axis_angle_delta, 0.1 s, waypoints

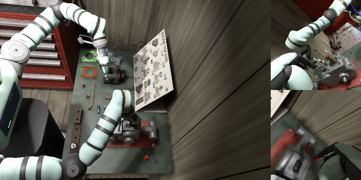R 600 -13 957, -25 -5 -97, 93 -30 -22, 49, tips 13 -3 105, 13 81 105, 5 36 62. L 474 186 1082, 8 -19 -98, -37 91 -21, 49, tips 13 3 105, 12 -81 106, 5 -37 62. Base. Camera 512 -331 1797, 12 51 -85, 99 -2 13

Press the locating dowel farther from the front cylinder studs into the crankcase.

right position: -0.6 -0.9 -0.3; gripper: 4.9; thumb: 0.0 0.0 0.0; index: 0.0 0.0 0.0; middle: 0.0 0.0 -0.1
left position: 0.0 0.0 0.0; rotation: 0.68 -0.45 -0.58 0.3; gripper: 4.9; thumb: -0.1 0.0 0.0; index: 0.0 0.0 0.0; middle: 0.0 0.0 0.0
base: 0.0 0.0 0.0
